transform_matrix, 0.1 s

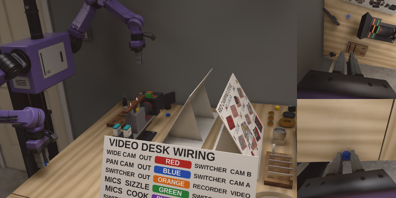R 329 -414 66, 1 0 -100, 17 -99 1, 26. L 500 250 322, 0 0 -100, 1 -100 0, 15. Base. Camera 1199 -1226 755, -38 85 -37, 92 38 -8
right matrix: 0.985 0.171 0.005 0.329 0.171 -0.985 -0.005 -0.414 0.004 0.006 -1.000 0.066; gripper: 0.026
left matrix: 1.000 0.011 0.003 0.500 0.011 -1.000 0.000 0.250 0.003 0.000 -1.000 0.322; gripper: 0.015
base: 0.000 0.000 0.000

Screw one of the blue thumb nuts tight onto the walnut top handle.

right matrix: 0.968 0.250 0.002 0.337 0.250 -0.968 -0.003 -0.402 0.001 0.003 -1.000 0.131; gripper: 0.016
